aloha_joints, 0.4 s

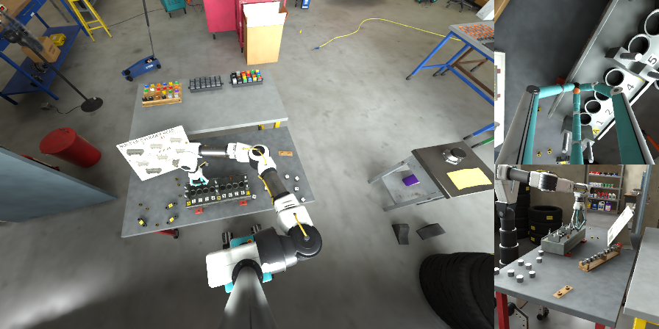R joints 83 -2 -96 68 -95 82 73, 494 184 124, 0 0 -100, -100 5 0, 10, tips 0 -12 199, 8 6 198, -11 6 199. Torso joints 433. Base. Camera 46 -16 1139, 45 -10 -89, -23 -97 0
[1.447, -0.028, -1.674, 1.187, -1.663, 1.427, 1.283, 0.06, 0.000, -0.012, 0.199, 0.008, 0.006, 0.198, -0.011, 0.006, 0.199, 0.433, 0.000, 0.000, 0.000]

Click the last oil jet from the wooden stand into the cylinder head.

[1.510, 0.001, -1.634, 1.244, -1.621, 1.484, 1.293, 0.11, 0.000, -0.018, 0.198, 0.014, 0.010, 0.198, -0.016, 0.009, 0.198, 0.434, 0.000, 0.000, 0.000]
